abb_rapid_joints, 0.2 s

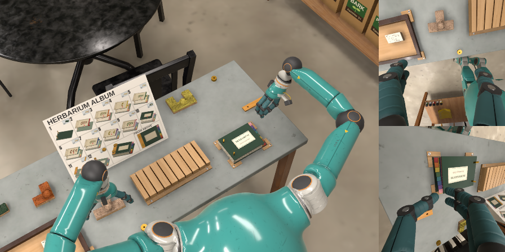R joints 82 78 -51 80 -64 90 99, 527 -311 114, -12 44 -89, -21 86 46, 11, tips 0 -15 146, 12 14 147, -12 13 147. L joints 90 130 -45 136 -53 92 -53, 271 365 243, -1 1 -100, 0 -100 -1, 126, tips 0 75 145, 12 -74 147, -12 -74 147. Torso joints 411. Base. Camera -402 269 1620, 53 -15 -83, -32 -95 -3
T_ROB_R: MoveAbsJ [81.7,77.5,-50.7,80.0,-64.4,90.4,98.8], vmax, fine, tool0;
T_ROB_R: g_MoveTo 10.9;
T_ROB_R: Set_thumb [0.0,-14.5,145.6];
T_ROB_R: Set_index [11.5,13.6,146.9];
T_ROB_R: Set_middle [-11.5,13.4,146.9];
T_ROB_L: MoveAbsJ [90.4,129.9,-44.6,136.3,-53.2,92.1,-52.8], vmax, fine, tool0;
T_ROB_L: g_MoveTo 126.1;
T_ROB_L: Set_thumb [0.0,75.1,145.4];
T_ROB_L: Set_index [11.5,-74.1,146.5];
T_ROB_L: Set_middle [-11.5,-74.1,146.5];
Set_torso [411.2];
Set_base [0.0,0.0,0.0];

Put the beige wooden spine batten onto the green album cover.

T_ROB_R: MoveAbsJ [87.5,75.6,-53.2,80.5,-71.8,93.1,103.3], vmax, fine, tool0;
T_ROB_R: g_MoveTo 11.0;
T_ROB_R: Set_thumb [0.0,-13.8,145.9];
T_ROB_R: Set_index [11.5,13.0,146.9];
T_ROB_R: Set_middle [-11.5,12.7,147.0];
T_ROB_L: MoveAbsJ [90.5,130.0,-44.6,136.4,-53.2,92.1,-52.9], vmax, fine, tool0;
Set_base [0.0,0.1,0.0];
